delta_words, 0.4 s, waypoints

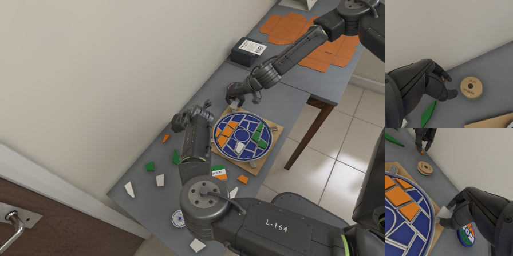R 104 688 563, 0 100 1, -91 -1 42, 15, tips 12 19 105, 13 56 105, 5 37 61, -8 34 54, -18 33 49. L -93 689 466, 11 97 20, 90 -1 -43, 13, tips 13 -21 105, 13 -57 106, 5 -36 62, -9 -34 55, -18 -32 50. Base. Camera 757, -8 83 55, 100 9 0

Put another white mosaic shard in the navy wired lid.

R right 40 down 25 near 65 tipnear 1 cw 4 close 2t500501500i500499500m500500500r500500500l501500501 L left 86 down 20 near 15 tipaway 6 ccw 4 tipright 2t500500500i500500500m500500501r501500500l500500500 B501500500
